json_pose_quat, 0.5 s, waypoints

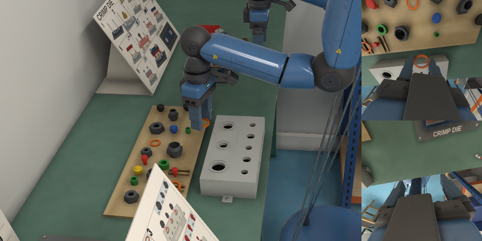R 315 -158 130, 0 0 -100, 0 -100 0, 94. L 435 176 81, 0 -1 -100, -30 -95 1, 41. Base. Camera 181 1307 857, 22 -80 -55, -97 -21 -8
{"right": {"position": [0.315, -0.158, 0.130], "rotation": [0.000, -1.000, 0.000, 0.000], "gripper": 0.094}, "left": {"position": [0.435, 0.176, 0.081], "rotation": [0.005, 0.989, -0.150, 0.002], "gripper": 0.041}, "base": [0.000, 0.000, 0.000]}

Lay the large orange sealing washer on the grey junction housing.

{"right": {"position": [0.315, -0.159, 0.130]}, "left": {"position": [0.381, 0.295, 0.083], "rotation": [0.001, 0.989, -0.150, 0.000], "gripper": 0.037}}
